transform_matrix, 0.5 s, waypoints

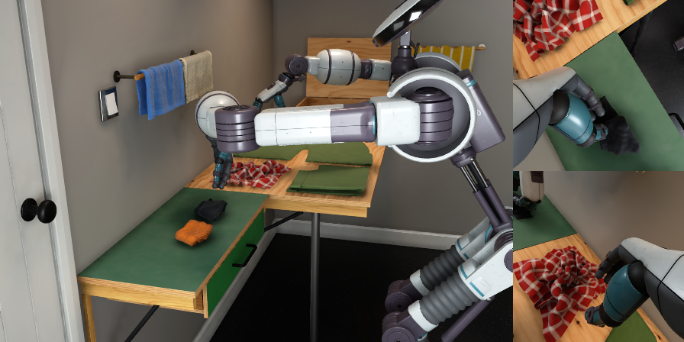R 675 -465 981, -1 0 -100, 91 42 -1, 60, tips 21 17 153, 30 98 154, 6 98 154. L 737 -28 874, -1 66 -75, -3 75 66, 17, tips 21 -40 153, 30 -76 154, 6 -77 154. Base. Camera 105 1658 1491, 27 -91 -31, -96 -28 -2
right matrix: -0.424 0.906 -0.007 0.675 0.906 0.424 -0.003 -0.465 0.001 -0.008 -1.000 0.981; gripper: 0.060; thumb: 0.021 0.017 0.153; index: 0.030 0.098 0.154; middle: 0.006 0.098 0.154
left matrix: -0.999 -0.031 -0.013 0.737 -0.032 0.748 0.663 -0.028 -0.011 0.663 -0.748 0.874; gripper: 0.017; thumb: 0.021 -0.040 0.153; index: 0.030 -0.076 0.154; middle: 0.006 -0.077 0.154
base: 0.000 0.000 0.000

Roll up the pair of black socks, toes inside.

right matrix: -0.424 0.906 -0.008 0.675 0.906 0.424 -0.004 -0.465 0.000 -0.009 -1.000 0.981; index: 0.029 0.098 0.154
left matrix: -1.000 0.029 0.012 0.736 0.031 0.966 0.256 0.022 -0.004 0.256 -0.967 0.889; thumb: 0.021 -0.038 0.153; index: 0.030 -0.077 0.154
